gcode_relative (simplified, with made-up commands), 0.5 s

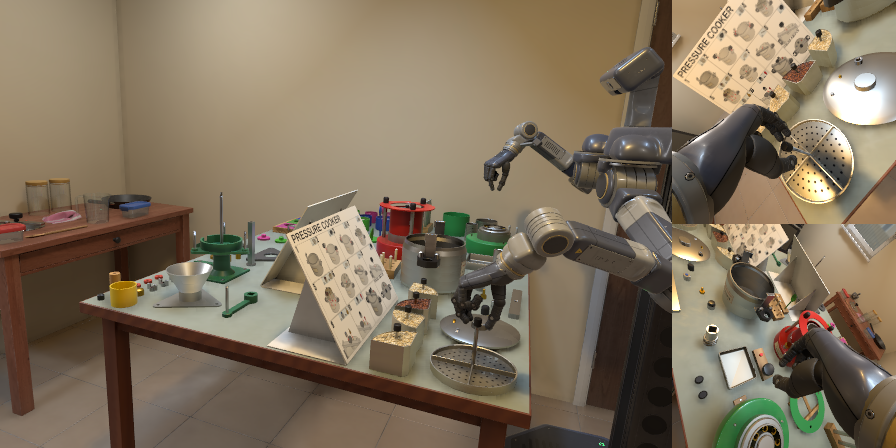R 369 -339 293, 0 0 -100, 79 61 0, 6, tips 15 32 125, 16 61 125, 6 44 74, -10 40 66, -22 39 59. L 372 531 119, 0 0 -100, -92 39 0, 30, tips 15 -24 125, 23 -70 125, 6 -69 125, -10 -40 66, -21 -39 59. Base. Camera 369 1457 493, 32 -92 -21, -94 -33 4

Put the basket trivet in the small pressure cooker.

T1 G91 G1 X0.0 Y0.0 Z0.0 A0.0 B0.0 C0.0 S5.8
T2 G91 G1 X0.0 Y0.0 Z0.0 A0.0 B0.0 C0.0 S16.2
T2 M100 (thumb) -0.2 -9.1 0.6
T2 M100 (index) 0.0 8.6 0.0
T2 M100 (middle) 0.0 6.9 0.0
